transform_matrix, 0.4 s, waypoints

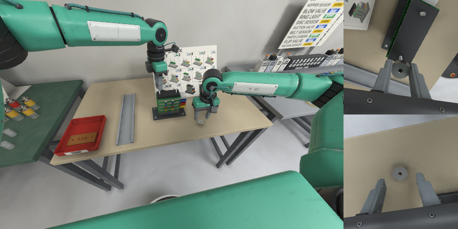R 489 -242 56, 0 0 -100, 0 100 0, 50. L 610 -48 192, 0 1 -100, -97 -23 0, 28. Base. Camera 134 -17 499, 67 -13 -73, -19 -98 0
right matrix: -1.000 0.001 0.000 0.489 0.001 1.000 -0.002 -0.242 0.000 -0.002 -1.000 0.056; gripper: 0.050
left matrix: 0.232 -0.973 0.003 0.610 -0.973 -0.232 0.007 -0.048 -0.007 -0.004 -1.000 0.192; gripper: 0.028
base: 0.000 0.000 0.000

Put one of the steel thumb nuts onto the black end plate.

right matrix: -1.000 0.001 0.000 0.489 0.001 1.000 -0.002 -0.243 0.000 -0.002 -1.000 0.056
left matrix: 0.231 -0.973 0.004 0.610 -0.973 -0.231 0.007 -0.047 -0.006 -0.006 -1.000 0.190; gripper: 0.000
